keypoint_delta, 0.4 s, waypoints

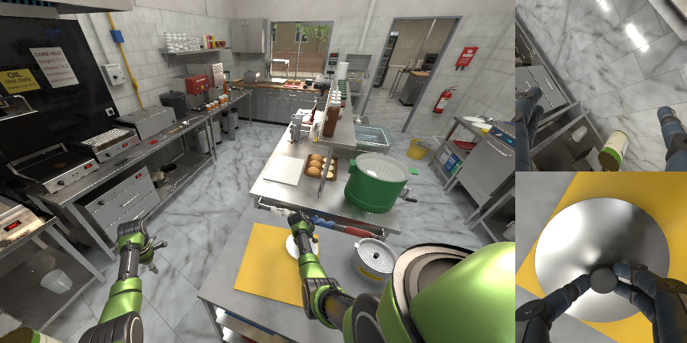R 246 910 591, 0 100 0, -87 0 -50, 23, tips 0 -19 144, 12 21 146, -12 20 146. L -473 807 464, -19 88 44, 34 48 -81, 126, tips 0 75 145, 12 -74 147, -12 -74 147. Base. Camera 1816, 0 59 81, 100 0 0

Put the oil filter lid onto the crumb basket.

R525413491488501493513501508t500518493i500482494m500485495 L500500500500500500500499500 B500500500
